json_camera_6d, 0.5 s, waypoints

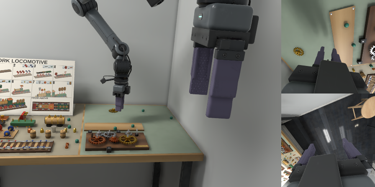R 96 4 371, -7 96 28, 2 28 -96, 94. L -105 70 1297, -8 96 28, -22 26 -94, 27. Base. Camera 514, 7 -96 -28
{"right": {"position": [0.096, 0.004, 0.371], "rotation": [0.997, 0.065, 0.040, 0.020, 0.281, -0.959], "gripper": 0.094}, "left": {"position": [-0.105, 0.070, 1.297], "rotation": [0.972, 0.134, -0.193, -0.223, 0.258, -0.940], "gripper": 0.027}, "base": [0.000, 0.000, 0.000]}

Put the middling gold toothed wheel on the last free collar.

{"right": {"position": [0.096, 0.004, 0.371], "rotation": [0.997, 0.065, 0.040, 0.020, 0.280, -0.960], "gripper": 0.094}, "left": {"position": [-0.150, 0.042, 1.445], "rotation": [0.972, 0.132, -0.195, -0.224, 0.257, -0.940], "gripper": 0.027}, "base": [0.000, 0.000, 0.000]}
